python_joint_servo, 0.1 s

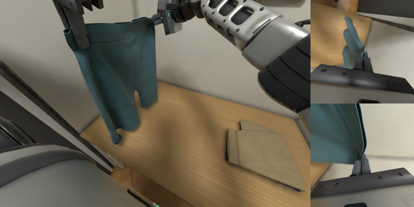R joints 99 -20 -72 26 -62 40 -135, 587 278 486, 30 90 -31, 0 32 95, 3. L joints 168 54 -120 123 -54 115 54, 268 287 493, 13 36 -93, 1 93 36, 4. Torso joints 482. Base. Head 26 46. Camera 113 36 556, 63 30 -72, 43 -90 0
right.servo_j([1.726, -0.357, -1.252, 0.455, -1.076, 0.706, -2.354])
right.gripper.move(0.003)
left.servo_j([2.936, 0.948, -2.090, 2.147, -0.939, 2.001, 0.951])
left.gripper.move(0.004)
torso.move(0.482)
base.move(0.000, 0.000, 0.000)
head.move(0.449, 0.800)

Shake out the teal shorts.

right.servo_j([1.696, -0.266, -1.292, 0.592, -1.103, 0.696, -2.308])
right.gripper.move(0.000)
left.servo_j([2.854, 0.896, -2.042, 2.175, -0.915, 1.975, 1.034])
left.gripper.move(0.006)
